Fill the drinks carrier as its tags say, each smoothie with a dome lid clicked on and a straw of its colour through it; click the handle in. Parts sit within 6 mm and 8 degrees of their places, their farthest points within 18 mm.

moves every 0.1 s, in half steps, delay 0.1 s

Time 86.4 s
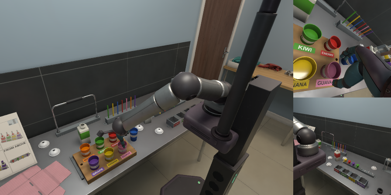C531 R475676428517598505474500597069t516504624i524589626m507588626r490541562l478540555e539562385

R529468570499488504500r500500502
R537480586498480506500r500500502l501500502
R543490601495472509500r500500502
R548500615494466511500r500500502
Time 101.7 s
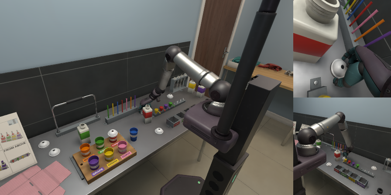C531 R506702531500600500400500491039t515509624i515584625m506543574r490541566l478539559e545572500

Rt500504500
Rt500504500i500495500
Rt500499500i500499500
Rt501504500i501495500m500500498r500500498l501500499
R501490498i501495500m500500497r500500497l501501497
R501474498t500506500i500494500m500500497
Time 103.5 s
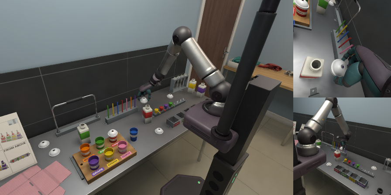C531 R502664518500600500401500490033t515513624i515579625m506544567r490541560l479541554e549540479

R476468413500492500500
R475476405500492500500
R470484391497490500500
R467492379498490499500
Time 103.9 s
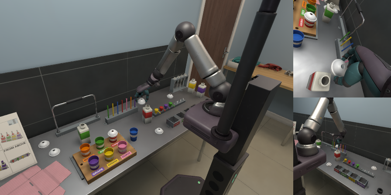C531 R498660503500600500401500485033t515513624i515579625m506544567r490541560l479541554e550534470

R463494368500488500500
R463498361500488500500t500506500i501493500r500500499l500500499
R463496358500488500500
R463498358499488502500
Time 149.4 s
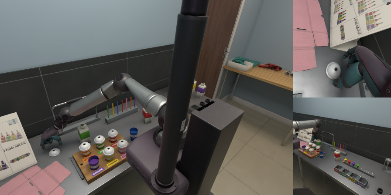C531 R374692422500600499403500474046t515505624i515589626m506543574r490540566l479539560e476597447

R503528500e495526496
R503544500e498538496
R503546500e496540495
R504542498e495536494
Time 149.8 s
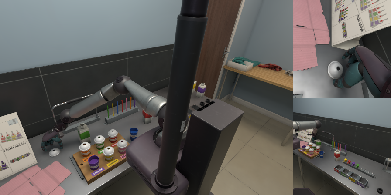C531 R374698422500600499403500474046t515505624i515589626m506543574r490540566l479539560e476602447

R503534500e495530494
Re498520496
R503508500
hold
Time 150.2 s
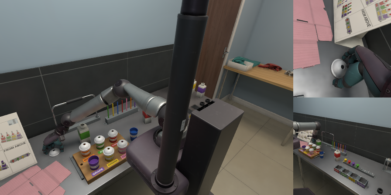C531 R374702422500600499403500474046t515505624i515589626m506543574r490540566l479539560e475605446

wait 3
Rt500505500i500497500
hold
Rt500505500i500496500
Rt500504500i500496500
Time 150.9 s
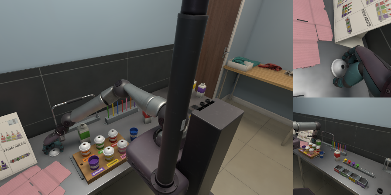C531 R374702422500600499403500474041t515509624i515586626m506543574r490540566l479539560e475605446

Rt500504500i500496500
Rt500504500i500496500
Rt500503500i500496500
Rt500499500i500499500
Rt501504500i500495500m500500499r500500499l500501499
Rm500500497r500500497l501500497
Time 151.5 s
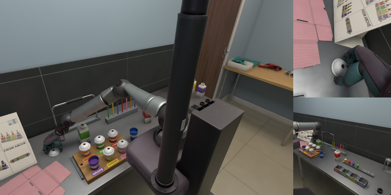C531 R374702422500600499403500474036t515512624i515583626m506543574r490540566l479539560e475605446

R503490500t500506500i500495500
R504476498i501494499m500500497r500500497l501500497
R510458490t500506499m500500497r500500497
R526442477m500500497l500501498
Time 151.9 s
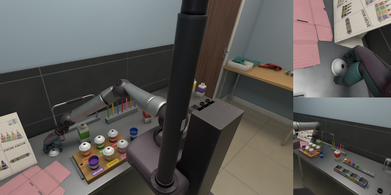C531 R375701422500600500403500474034t515513625i515581625m506544570r490540562l479539556e476603447

R546434457502502501500i500495500m500500497r500501498e503398500
R567434436e496358479
R578442429500504500500r500501499l500501499e483346454
R574456433e469346423
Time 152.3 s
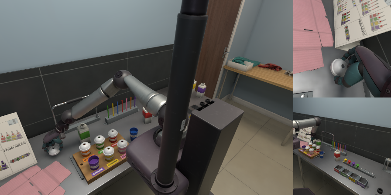C531 R381691415499600500403499475033t515514624i515581625m506544567r490541560l479540555e475582444

R568470444e449354383
R559474452e444370353
R565470454498504499500t500506500i500494500m500501499r500501499
R581460454500506500500
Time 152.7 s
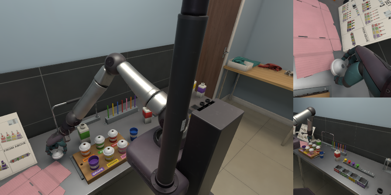C531 R392686405500600500403500475033t515514624i515581625m506544567r490541560l479541554e466559422

R600456456500508500500
R609452460
R616452471501506498500
R623452481501506498500
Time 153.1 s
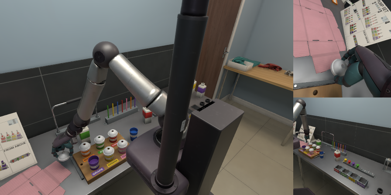C531 R407679398499600499402499479032t515515624i515580626m506545566r490542559l479541554e467544403

R629454490
R634460497498504499500
R624472502498504499500
R608488505
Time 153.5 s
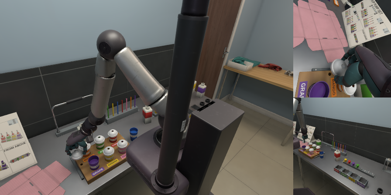C531 R427671396500600500402500482032t515515624i515580626m506545566r490542559l479541554e476534398

R579506503
R552520502
R528522499
hold
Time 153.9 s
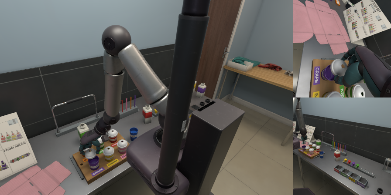C531 R440672397500600499401500483032t515515624i515580626m506545566r490542559l479541554e475534399

R507506500
hold
R504500501
hold
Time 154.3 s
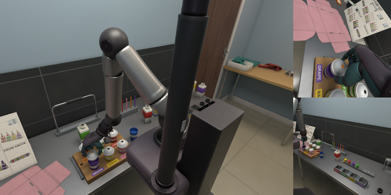C531 R441674397500600499402500483032t515515624i515580626m506545566r490542559l479541554e475535399

R503502500
R503510500e483512492
R504522498e473522492
R504530498e466530494
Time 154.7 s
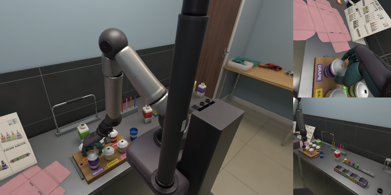C531 R441675397500600499402500483032t515515624i515580626m506545566r490542559l479541554e473536398

R504534498e467534500
R503530500e470532502
R503524500t499506499i501493499e478526503
R503516500
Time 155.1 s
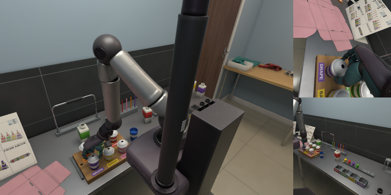C531 R441680396500600499402500483034t515514624i515581626m506545566r490542559l479541554e468541399

hold
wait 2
Rt500505500i500495500
R503496500t500502500i500499500
R503494500t500499500i500501500
